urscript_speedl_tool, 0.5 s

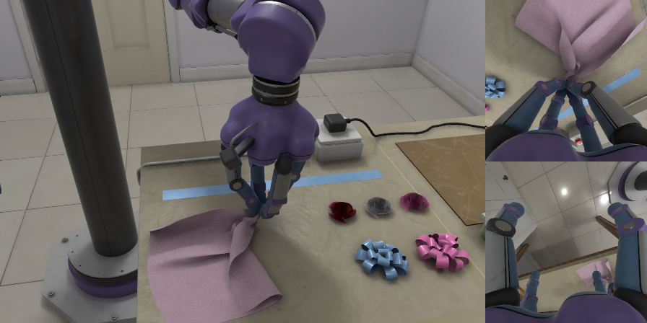R -366 287 297, 0 100 0, 84 0 55, 195, tips 0 -110 179, 109 0 179, 0 109 179, -109 0 179. L 33 428 491, -5 100 -1, -96 -5 -27, 0, tips 0 10 181, 12 -2 181, 0 -9 183, -10 1 182. Camera 1217, 0 58 81, 100 0 0

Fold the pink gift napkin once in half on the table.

speedl(in_tool([0.000, 0.000, 0.000, 0.00, 0.00, 0.00]), a=5) # right
rq_move(0) # right
set_thumb([0.000, 0.000, 0.000]) # right
set_index([0.000, 0.000, 0.000]) # right
set_middle([0.000, 0.000, 0.000]) # right
set_ring([0.000, 0.000, 0.000]) # right
speedl(in_tool([-0.030, -0.073, 0.022, 0.09, 0.00, 0.01]), a=5) # left
rq_move(255) # left
set_thumb([0.000, 0.000, 0.000]) # left
set_index([0.000, 0.000, 0.000]) # left
set_middle([0.000, 0.000, 0.000]) # left
set_ring([0.000, 0.000, 0.000]) # left
